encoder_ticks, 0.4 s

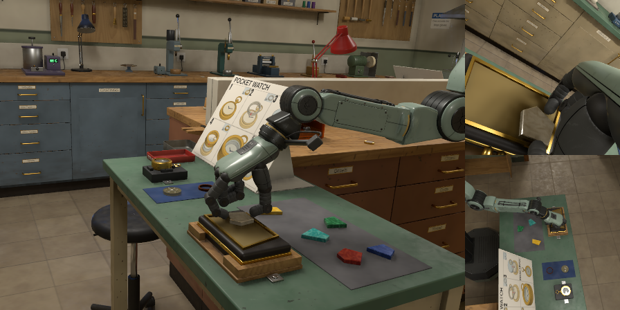R joints 17 23 76 3 -62 -6, 721 -163 44, 0 0 -100, 98 -21 0, 27, tips 22 24 129, 22 86 131, 8 54 76, -13 51 67. Torso joints 780. Base. Camera 1174 583 404, -48 -84 -26, -87 49 6
2240,2315,2913,2087,1338,1984,27,22,24,129,22,86,131,8,54,76,-13,51,67,780,0,0,2048

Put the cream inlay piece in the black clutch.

2236,2310,2951,2074,1306,2006,28,22,23,130,23,86,131,8,53,78,-13,51,69,780,0,0,2048
